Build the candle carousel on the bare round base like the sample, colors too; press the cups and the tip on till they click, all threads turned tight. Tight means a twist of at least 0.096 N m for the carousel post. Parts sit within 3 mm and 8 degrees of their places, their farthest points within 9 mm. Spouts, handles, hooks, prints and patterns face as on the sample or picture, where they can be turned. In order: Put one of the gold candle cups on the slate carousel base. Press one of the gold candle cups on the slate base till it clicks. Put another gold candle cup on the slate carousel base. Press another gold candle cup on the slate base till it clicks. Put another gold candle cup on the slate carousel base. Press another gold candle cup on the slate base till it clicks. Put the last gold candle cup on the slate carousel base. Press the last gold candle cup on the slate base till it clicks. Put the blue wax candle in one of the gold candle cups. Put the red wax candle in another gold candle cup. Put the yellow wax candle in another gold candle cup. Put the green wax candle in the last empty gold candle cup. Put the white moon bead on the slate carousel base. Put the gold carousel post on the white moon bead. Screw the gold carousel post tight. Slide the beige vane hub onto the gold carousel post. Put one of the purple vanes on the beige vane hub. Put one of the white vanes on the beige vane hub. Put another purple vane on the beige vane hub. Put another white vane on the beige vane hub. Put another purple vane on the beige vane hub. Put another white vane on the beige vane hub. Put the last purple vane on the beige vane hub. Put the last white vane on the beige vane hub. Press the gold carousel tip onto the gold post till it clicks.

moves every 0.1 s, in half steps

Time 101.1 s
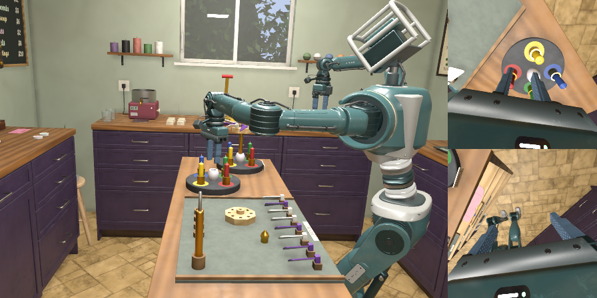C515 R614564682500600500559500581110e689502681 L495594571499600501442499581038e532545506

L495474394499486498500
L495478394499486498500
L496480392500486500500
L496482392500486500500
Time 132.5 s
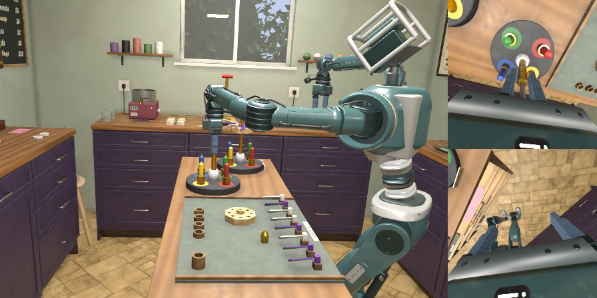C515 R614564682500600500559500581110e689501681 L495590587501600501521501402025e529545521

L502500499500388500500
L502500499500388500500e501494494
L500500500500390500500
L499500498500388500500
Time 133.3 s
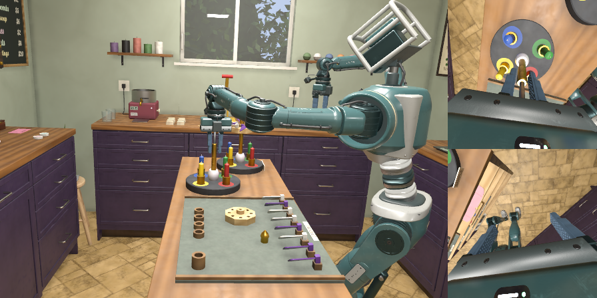C515 R614563682500600500559500581110e689501681 L495590587499600502596500526025e529545520

L500500500500388500500
Re499502498 L503502501500388500500e500498500
L501500502500388500500
L500498500500390500500
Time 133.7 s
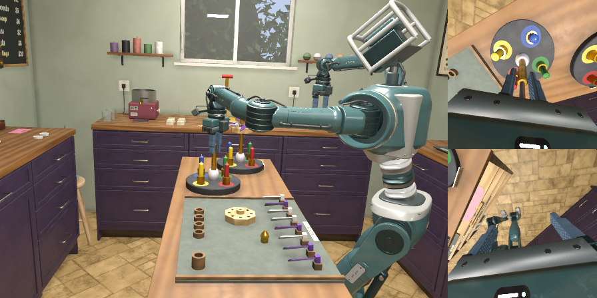C515 R614564682500600500559500581110e689501681 L496590587499600501547500588025e529545520

L500500500500390500500
Re499500498 L500500500500388500500e500496500
Re501506502 L501500502500388500500
L501500502500388500500
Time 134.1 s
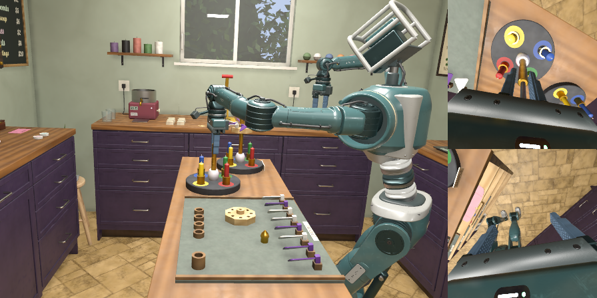C515 R614564682500600500559500581110e689501681 L496590587499600500478500597025e529545521

L500500500501388502500
L498500501501390502500e499498503
L500500500500390500500
L501500502500392500500
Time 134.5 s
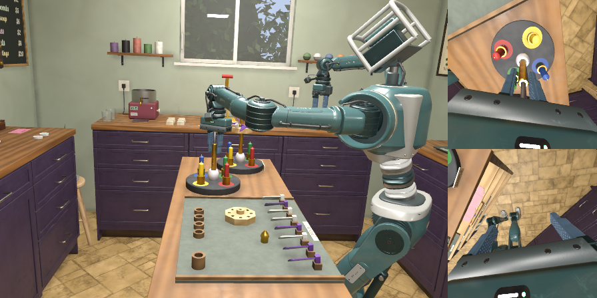C515 R614563682500600500559500581110e689501681 L496590587499600499414500551025e529545521

L500500500500406500500
L498500501501432502488e500496500
L498500501500486500500
L500500500500540500500
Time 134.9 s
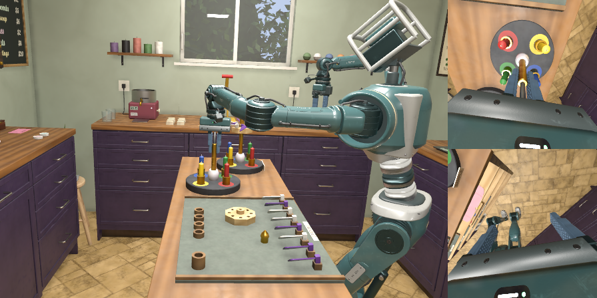C515 R614564682500600500559500581110e689501681 L495590587500600499401500513018e529545521

L503500501500580500500
L502500499500602500500
L502500499500612500500e501496494
L502500499499612498500
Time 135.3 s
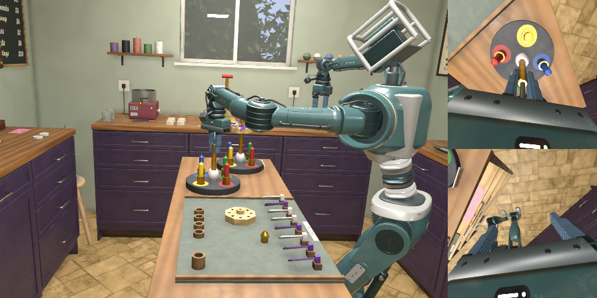C515 R614564682500600500559500581110e689501681 L495590587499600500435499576017e529545521

L502500499499612498500
L502500499499612498500
L502500499500610500500
L502500499499610498500e501498497
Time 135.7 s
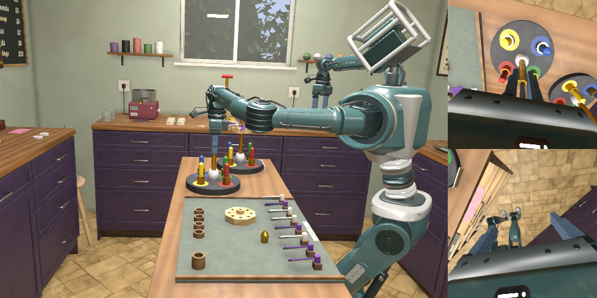C515 R614564682500600500559500581110e689502681 L495590587498600501510499600017e529545520

L502500499499612498500
L502500499499612498500
L502500499500612500500e500496500
L502500499500612500500
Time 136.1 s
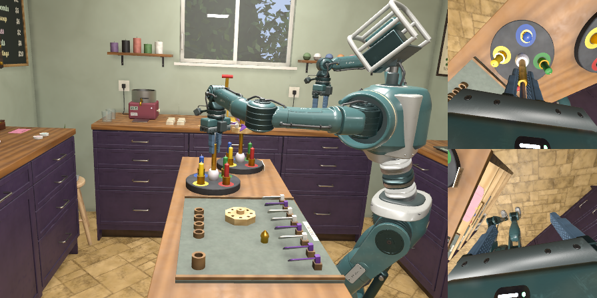C515 R614564682500600500559500581110e689501681 L495591587499600502572500569017e529545520

L502500499500612500500
L502500499500610500500
L502500499498610501500
L502500499498612501500e499498503
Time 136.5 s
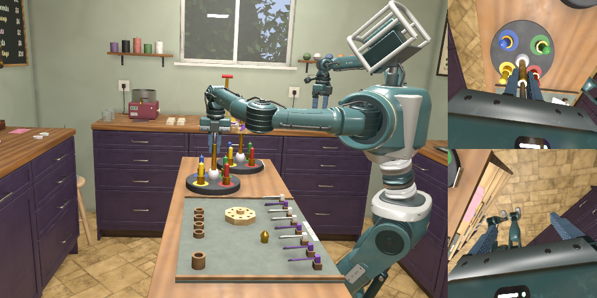C515 R614564682500600500559500581110e689502681 L495591587500600502599500485017e529546520

L502500499500612500500
L502500499500612500500
Re500502500 L503500501498612501500e500496504
L503500501498612501500
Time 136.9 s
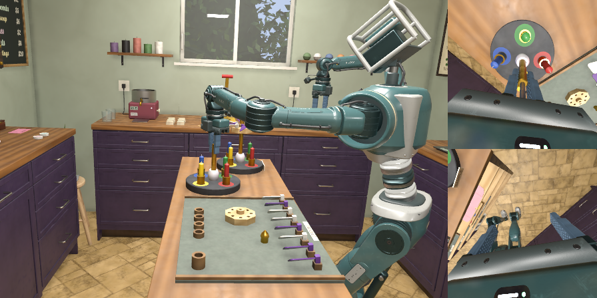C515 R614564682500600500559500581110e689501681 L495591587500600501557501418018e529545520

L503500501500612500500
L502500499500612500500
L500500500500612500500e499496506
L500500500500608500500
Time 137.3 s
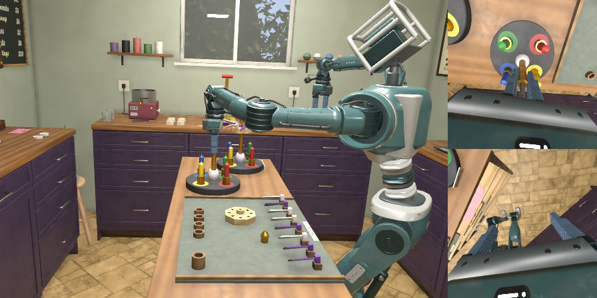C515 R614563682500600500559500581110e689501681 L495591587501600501480501402018e529545521

L500500500500594500500
L498500501500574500500
L500500500500544500500
hold
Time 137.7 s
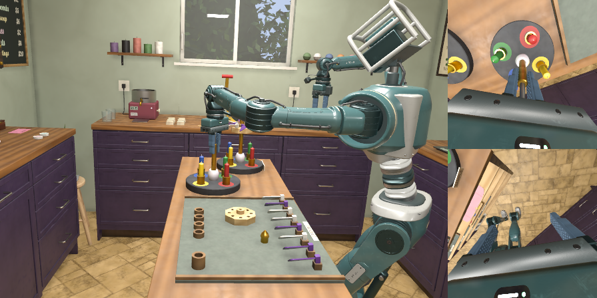C515 R614564682500600500559500581110e689501681 L495591587501600500441501419018e529545521

hold
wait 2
L501500502500500500512
hold
hold
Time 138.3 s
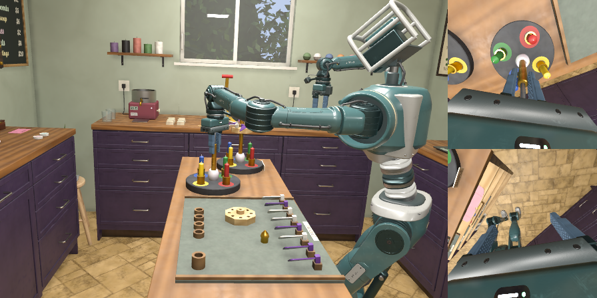C515 R614564682500600500559500581110e689501681 L495591587501600500440500420026e529545521

hold
hold
hold
L499500498500476500495
L499500498500450500500
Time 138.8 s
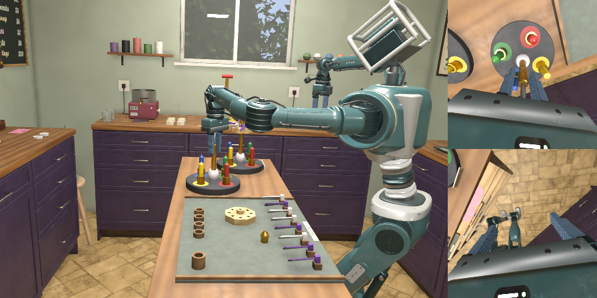C515 R614564682500600500559500581110e689501681 L495591587501600500445501416028e529545521

L499500498500426500500e500494500
L500500500500410500500
L500500500500402500500
L500500500500400500500
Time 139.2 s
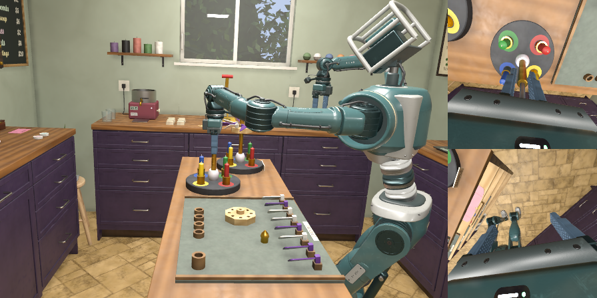C515 R614564682500600500559500581110e689502681 L495591587501600501503501400025e529545521

L499500498500400500500e501498494
L500500500500400500500
L500500500500400500500
L502500499500400500500
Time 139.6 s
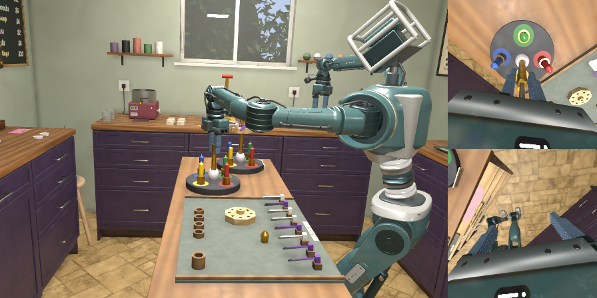C515 R614563682500600500559500581110e689501681 L495591587501600502562501422025e529545520

L501500497500400500500e501496494
L499500498500402500500
L500500500500402500500
L501500502500404500500
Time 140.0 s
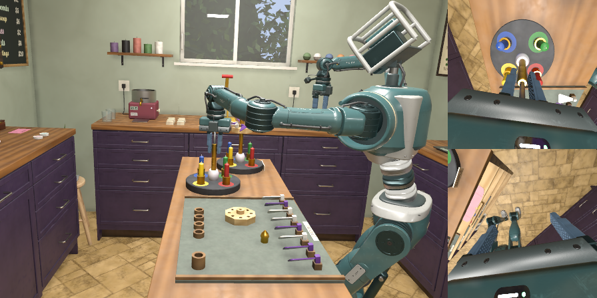C515 R614564682500600500559500581110e689502681 L495591587500600502600500492025e529545520

L501500502500416500500
L500500500500438500487e500494500
L500500500500488500500
L500500500500536500500
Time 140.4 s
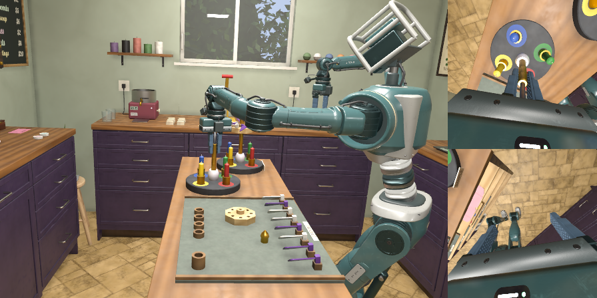C515 R614563682500600500559500581110e689502681 L495591587499600502595500532018e529545520

L502500499500572500500
L502500499500592500500
L500500500500600500500
L501500502500602500500e499496506
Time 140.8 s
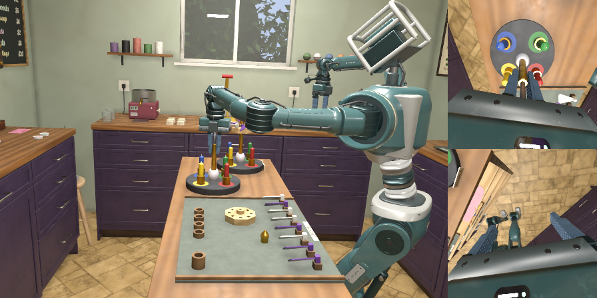C515 R614564682500600500559500581110e689502681 L495591587500600502596500474018e529546520

L501500502498602501500
L501500502500602500500
L503500501500602500500
L502500499500602500500
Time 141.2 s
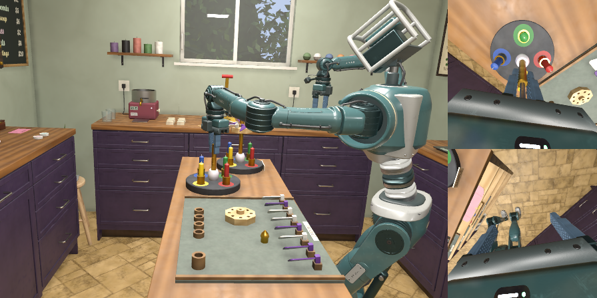C515 R614564682500600500559500581110e689501681 L495591587501600501554501416018e529545520

Re502500499 L500500500500600500500e499494503
L500500500500600500500
L500500500500602500500
L500500500500600500500
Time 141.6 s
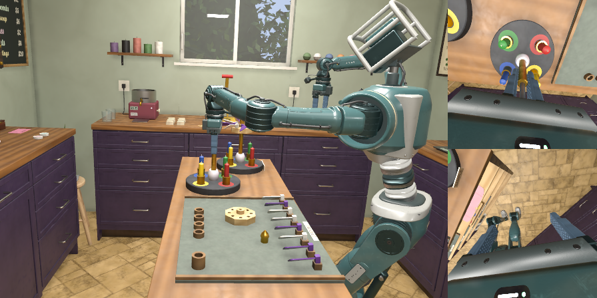C515 R614564682500600500559500581110e689501681 L495591587501600501494501400018e529545521

L503500501500584500500
L500500500500566500500
L500500500500538500500
L500500500500514500500
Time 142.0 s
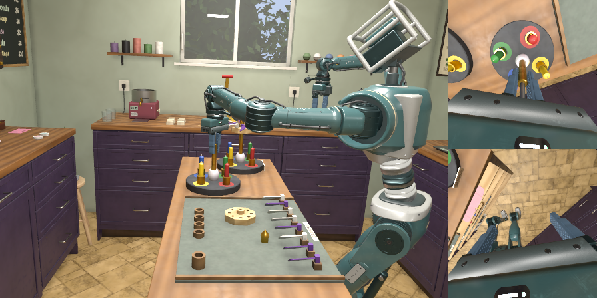C515 R614564682500600500559500581110e689501681 L495591587501600500441501419018e529546521

hold
hold
hold
L500500500500500500512
hold
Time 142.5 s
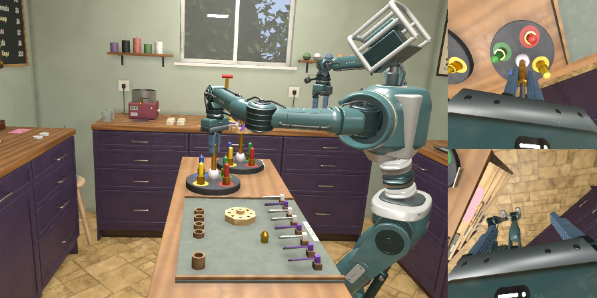C515 R614564682500600500559500581110e689501681 L495591587501600500440501420023e529546521

hold
hold
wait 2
L500500500500474500496e500494500
L500500500500446500500
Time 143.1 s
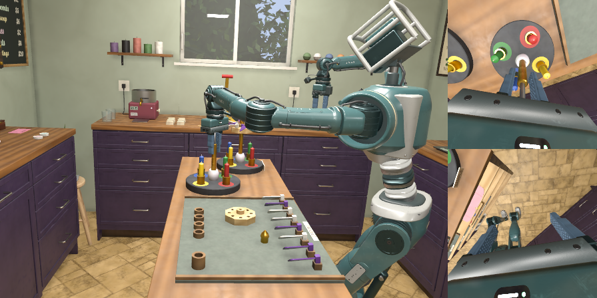C515 R614564682500600500559500581110e689501681 L495591587501600500446501416029e529545521

L500500500500418500500
L500502500500402500500
L500500500500394500500e501498497
L501500497500390500500
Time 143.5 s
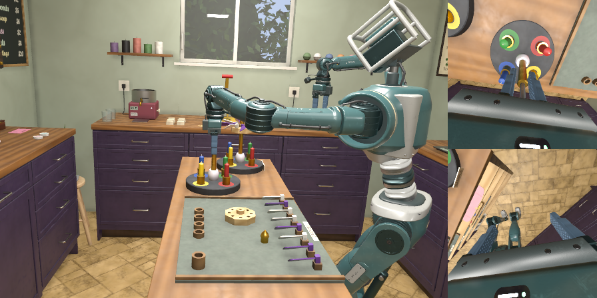C515 R614564682500600500559500581110e689501681 L495591587501600501509501400025e529545521

L501500497500390500500
L500502500500392500500e500498500
L500500500500392500500
L500498500500390500500
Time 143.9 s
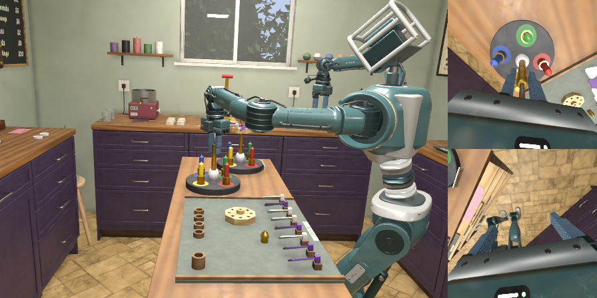C515 R614564682500600500559500581110e689501681 L495591587500600502578501437025e529545520

L499498498500390500500
L500500500500392500500e500498500
L502502499500392500500
L502500499500392500500
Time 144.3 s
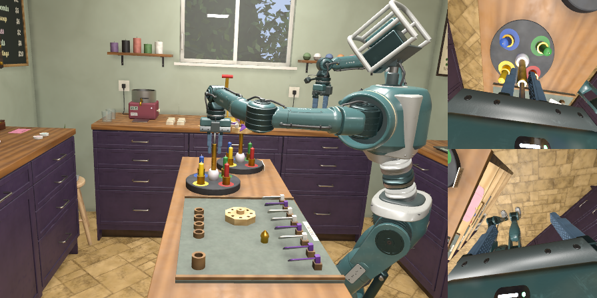C515 R614564682500600500559500581110e689501681 L495591587499600502599500511025e529545520

L500500500500390500500e499496503
L501500502500390500500
L501500502500392500500
L500500500500392500500
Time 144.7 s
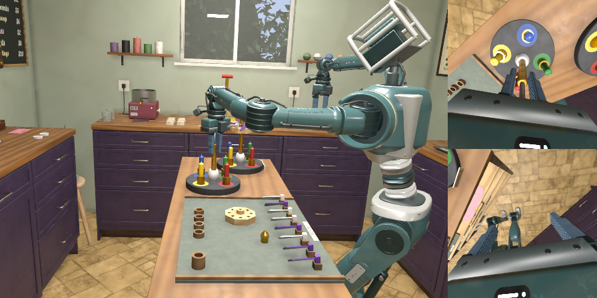C515 R614564682500600500559500581110e689501681 L496591587499600501569500572025e529545520

Re502500499 L500500500500392500500e500496500
L500500500500392500500
L501500502500390500500
L500500500501390502500
